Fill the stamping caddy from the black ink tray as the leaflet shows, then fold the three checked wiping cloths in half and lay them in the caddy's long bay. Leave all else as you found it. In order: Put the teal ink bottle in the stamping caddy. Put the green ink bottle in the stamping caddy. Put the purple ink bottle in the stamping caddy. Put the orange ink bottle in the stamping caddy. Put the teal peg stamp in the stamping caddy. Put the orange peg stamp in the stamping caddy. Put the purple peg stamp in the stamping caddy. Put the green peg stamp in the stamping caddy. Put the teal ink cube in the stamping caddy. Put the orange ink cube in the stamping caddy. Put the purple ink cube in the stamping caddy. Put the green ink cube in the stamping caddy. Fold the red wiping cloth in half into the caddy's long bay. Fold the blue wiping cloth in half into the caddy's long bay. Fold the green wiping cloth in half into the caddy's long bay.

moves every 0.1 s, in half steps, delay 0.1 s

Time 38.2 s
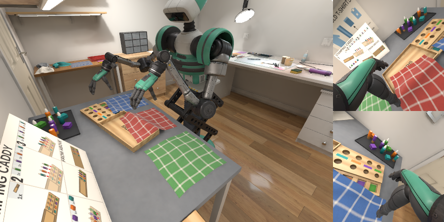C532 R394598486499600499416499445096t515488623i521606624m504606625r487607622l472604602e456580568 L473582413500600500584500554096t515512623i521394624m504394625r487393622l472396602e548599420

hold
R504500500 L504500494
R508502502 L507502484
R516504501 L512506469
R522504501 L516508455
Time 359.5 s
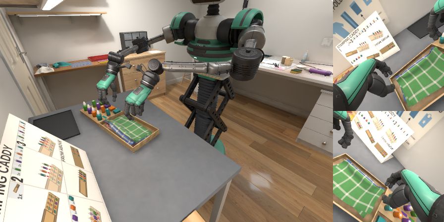C532 R428588427504600497444499417027t515526624i523568625m506568625r490540566l479539560e458537532 L466587392496600504577501564027t515474624i524432625m506431625r490459566l479461560e571535389

hold
R504496508t500497500i500503500m500503500 L508496502500502500500t500503500i500497500m500498500
R511490519500502500500t500491500i500509500m500509500 L516492505t500509500i500492500m500492500
R518484533t500486500i500514500m500514500 L527486509500502500500t500514500i500487500m500487500
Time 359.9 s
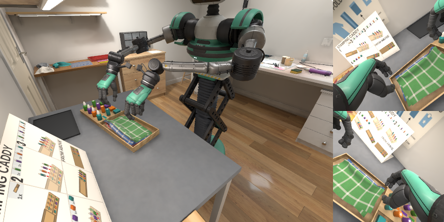C532 R428587428504600497444500417030t515524624i523569625m506569625r490540566l479539560e458537532 L467587392496600504577500564030t515475625i524430625m506431625r490459566l479461560e572534389

R526480541500502500500t500483500i500517500m500517500 L533480512500502500500t500517500i500484500m500483500
R531476548500504500500t500482500i500518500m500517500 L541476514500504500500t500518500i500482500m500482500
R531474552498504500500t500481500i500518500m500518500e499480558 L547474515500504500500t500518500i500482500m500482500e541484482
R531472554498504500500t501484500i500517500m500518500 L549474515500504500500t501516499i500483499m500482500
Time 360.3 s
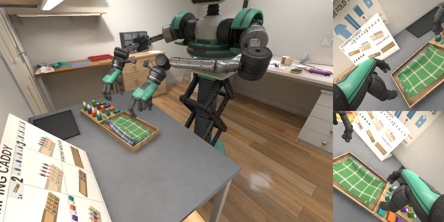C532 R434582438503600496442499419076t515501625i523593626m507592626r490540566l479539560e458535545 L476582395496600504578501562076t515498625i524407626m506407625r490459566l479461560e580533385

R531474556500504500500t500486499i500513499m500514500 L549474517498504500500t500514498i500487499m500486500
R533478558 L551476517500504500500
R532480562500502500500 L555480517500504500500t500505499
R532482566500504500500t500499500 L559484517500504500500
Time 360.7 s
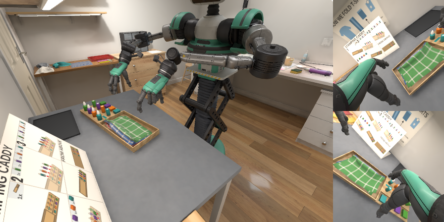C532 R440578449503600495440498420096t515488623i523605625m507606626r490540566l479539560e459532554 L485578398495600503580502560096t515511623i524395624m506394625r490459566l479461560e587531383

R532486570 L563486516500504500500
R532488572502502498500 L563486518
R530488574500504498500 L563488518502504498500e556484495
R530488572 L561488517
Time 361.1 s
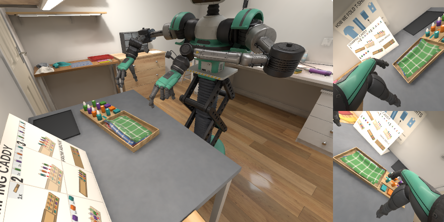C532 R448575465502600495437497422096t515488623i523604625m507606626r490540566l479539560e465525572 L499575402495600503582502558096t515512623i524394624m506394625r490459566l479461560e602529381

R530488570 L557490515500504500500
R525490561502502498500 L549490515
R521492551 L541492512
R516494537 L529496508502502498500
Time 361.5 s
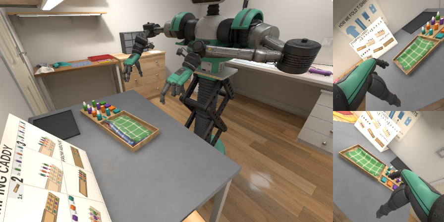C532 R453573477503600495436498423096t515488623i523604625m507606626r490540566l479539560e471518582 L509573404495600503583503556096t515512623i524394624m506394625r490459566l479461560e610527381

R509496526500502500500 L518498505
R505498512 L508498502
hold
L500500500
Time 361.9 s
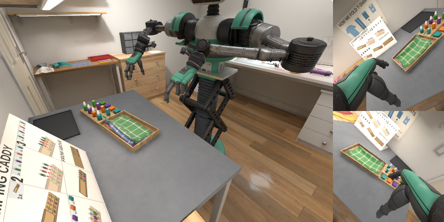C532 R455573481503600495435498424096t515488623i523604625m507606626r490540566l479539560e476514587 L512572405495600503583502556096t515512623i524394624m506394625r490459566l479461560e614526382

R498500500
hold
hold
hold
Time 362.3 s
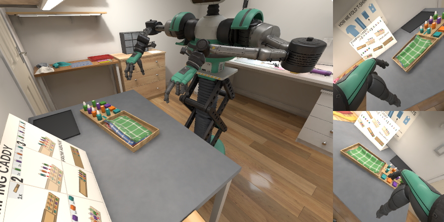C532 R455573481503600495435498424096t515488623i523604625m507606626r490540566l479539560e476514587 L512573405496600504583502556096t515512623i524394624m506394625r490459566l479461560e614526382

hold
hold
hold
hold
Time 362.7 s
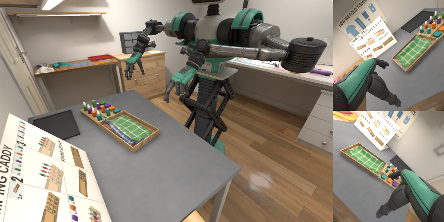C532 R455573481503600495435498424096t515488623i523604625m507606626r490540566l479539560e476514587 L512573405496600504583502556096t515512623i524394624m506394625r490459566l479461560e614526382

hold
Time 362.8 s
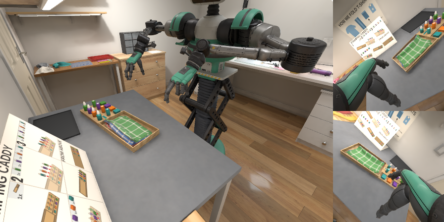C532 R455573481503600495435498424096t515488623i523604625m507606626r490540566l479539560e476514587 L512573405496600504583502556096t515512623i524394624m506394625r490459566l479461560e614526382

hold
hold
hold
hold
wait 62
done
